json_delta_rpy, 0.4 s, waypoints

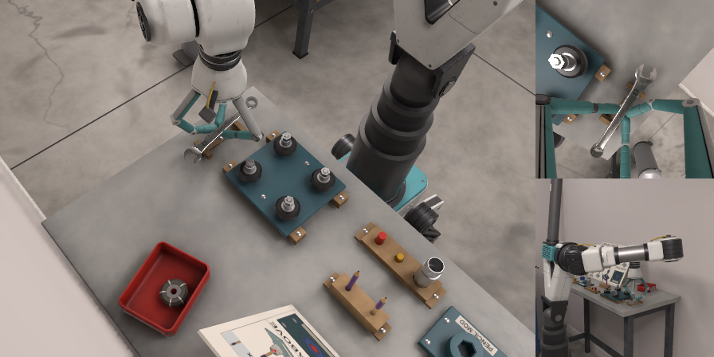R 438 -110 4, 3 -5 -100, 20 -98 5, 9, tips 0 -16 167, 5 6 166, -7 6 165. Camera 720 312 705, -36 -37 -86, -77 63 6

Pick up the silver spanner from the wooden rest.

{"arm": {"position": {"x": -8.0, "y": 2.2, "z": 41.0}, "rotation": {"roll": 2.5, "pitch": 2.1, "yaw": 42.0}, "grip": 0.00, "thumb": {"thumb_x": 0.0, "thumb_y": 6.8, "thumb_z": -3.4}, "index": {"index_x": -2.8, "index_y": -5.1, "index_z": -2.1}, "middle": {"middle_x": 2.1, "middle_y": -2.8, "middle_z": -1.5}}}
